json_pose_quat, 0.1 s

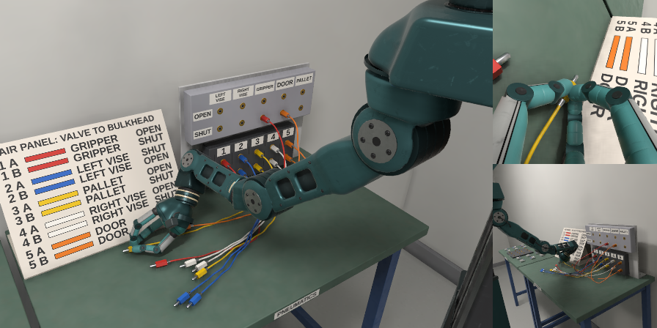R 614 2 24, 53 65 -54, 84 -32 43, 0, tips 0 -12 150, 0 0 145, -11 6 151. Base. Camera -2 603 739, 41 -76 -50, -87 -50 5
{"arm": {"position": [0.614, 0.002, 0.024], "rotation": [0.086, -0.664, -0.576, -0.470], "gripper": 0.000, "thumb": [0.000, -0.012, 0.150], "index": [0.000, 0.000, 0.145], "middle": [-0.011, 0.006, 0.151]}, "base": [0.000, 0.000, 0.000]}

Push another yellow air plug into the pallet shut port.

{"arm": {"position": [0.602, -0.016, 0.058], "rotation": [0.053, -0.663, -0.541, -0.515], "gripper": 0.013, "thumb": [0.000, 0.007, 0.138], "index": [-0.015, -0.009, 0.132], "middle": [0.016, -0.010, 0.129]}}
